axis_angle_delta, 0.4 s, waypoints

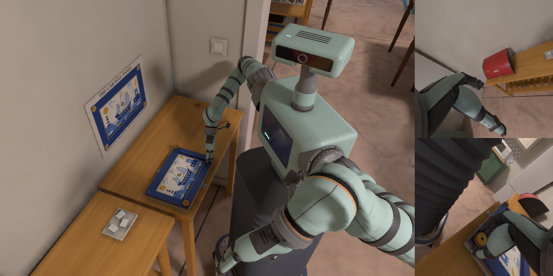R 195 -300 44, 0 0 -100, 49 87 0, 35, tips 12 15 104, 18 63 105, 4 63 106. L 376 414 575, 0 0 -100, -100 0 0, 81, tips 13 10 103, 18 -89 104, 3 -90 105. Base. Camera 511 601 1092, -23 -68 -70, -95 31 0

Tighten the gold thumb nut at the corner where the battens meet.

right position: 0.0 0.0 0.0; rotation: 0.39 0.92 -0.02 0.1; gripper: 2.2; thumb: 0.0 0.6 0.0; index: 0.0 -0.8 0.0; middle: 0.0 -0.9 0.0
left position: 0.1 0.0 0.0
base: 0.0 0.0 0.0
